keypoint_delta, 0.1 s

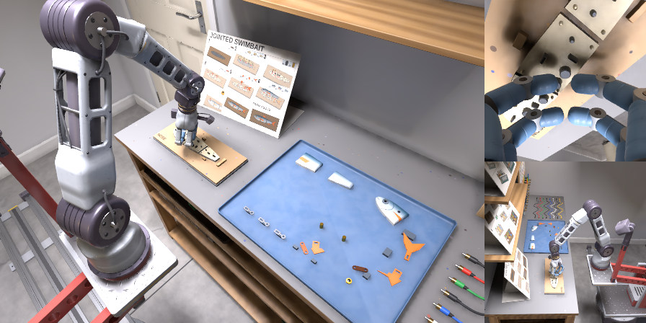R -270 760 849, -23 97 3, -12 0 -99, 11, tips 19 -14 131, 18 13 131, -18 10 130, -18 -9 130. Base. Camera 806, -7 72 69, 100 9 0

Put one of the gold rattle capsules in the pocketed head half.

R509478492501501506499501492t500497500i500503500m500506501r500493501
